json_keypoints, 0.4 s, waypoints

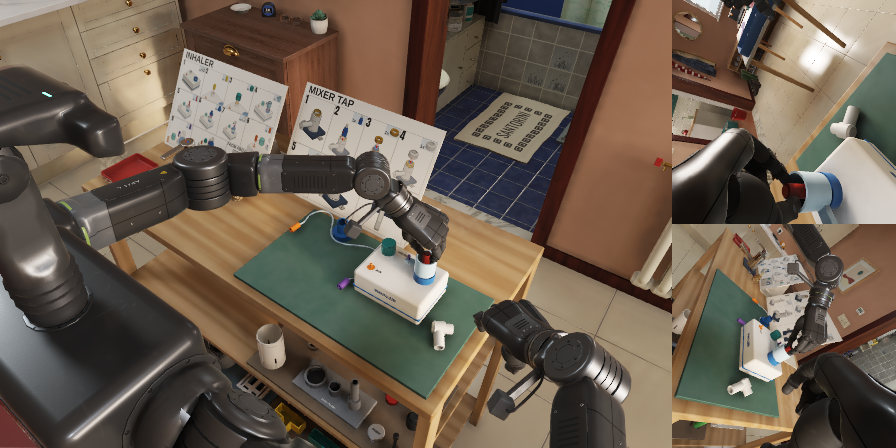R 433 -359 202, 34 11 -93, 39 88 25, 37, tips 15 11 125, 15 82 125, 7 43 74, -10 40 66, -22 39 60. L 594 -148 152, 38 0 -92, 0 100 0, 4, tips 15 -33 124, 16 -60 126, 6 -44 66, -10 -42 58, -22 -40 53. Base. Camera -96 -452 883, 59 46 -66, 61 -79 -1
{"right": {"points": [392.0, -372.3, 313.9, 421.9, -384.3, 194.8, 444.3, -333.8, 209.0], "thumb": [14.8, 10.7, 124.5], "index": [15.5, 82.4, 125.4], "middle": [6.6, 43.2, 73.8], "ring": [-9.8, 40.0, 66.0], "little": [-21.5, 38.7, 59.9]}, "left": {"points": [548.3, -147.9, 263.0, 594.4, -135.6, 152.3, 594.4, -159.6, 152.2], "thumb": [15.5, -32.7, 123.9], "index": [16.2, -59.6, 125.6], "middle": [6.4, -43.9, 66.1], "ring": [-10.2, -42.0, 58.4], "little": [-21.9, -40.4, 53.3]}, "base": [0.0, 0.0, 0.000]}

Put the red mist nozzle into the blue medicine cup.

{"right": {"points": [392.2, -372.4, 313.8, 422.0, -384.6, 194.7, 444.6, -333.7, 209.0], "thumb": [14.5, 10.7, 124.6], "index": [15.5, 82.5, 125.4], "middle": [6.7, 43.6, 73.2], "ring": [-9.9, 40.0, 66.0], "little": [-21.3, 38.6, 59.9]}, "left": {"points": [548.4, -148.0, 262.2, 594.4, -135.1, 151.4, 594.4, -159.9, 151.3], "thumb": [15.4, -31.6, 123.9], "index": [16.1, -60.7, 125.6], "middle": [6.3, -43.9, 66.1], "ring": [-10.3, -42.1, 58.3], "little": [-21.6, -40.4, 53.2]}, "base": [0.0, 0.2, 0.000]}
